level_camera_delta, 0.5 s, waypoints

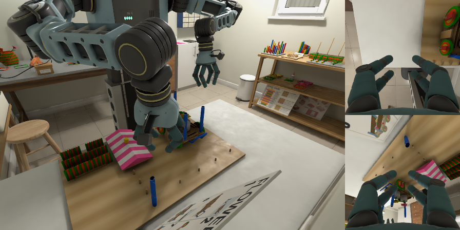R -26 256 319, 5 96 27, -99 0 16, 22, tips 19 -19 131, 19 19 131, -19 19 131, -19 -19 132. L 150 268 738, 10 99 -14, -81 0 -58, 38, tips 19 27 131, 19 -27 131, -19 -27 131, -19 27 131. Base. Camera 429, 0 51 86, 100 0 0

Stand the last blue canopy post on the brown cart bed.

R483541462499500501501t500500500i500501500m500500500r500500500 L500500500500500500500t500499500i500500500m500501500r500500500 B500500500
